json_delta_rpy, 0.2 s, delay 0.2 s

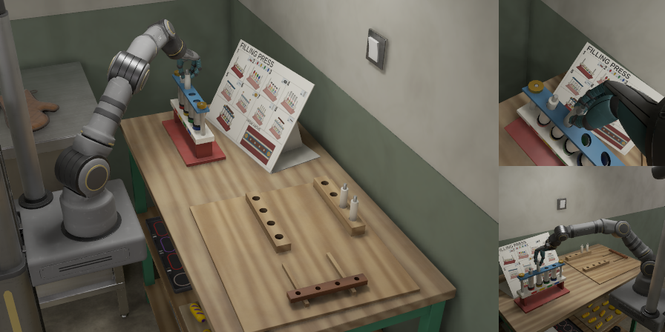R 460 469 232, -6 25 -97, 98 18 -1, 13, tips 13 26 105, 18 52 106, 4 51 105. Base. Camera -33 -1346 1085, 30 79 -54, 93 -36 0

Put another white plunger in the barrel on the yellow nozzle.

{"arm": {"position": {"x": -0.2, "y": -0.1, "z": -6.3}, "grip": 0.00}}
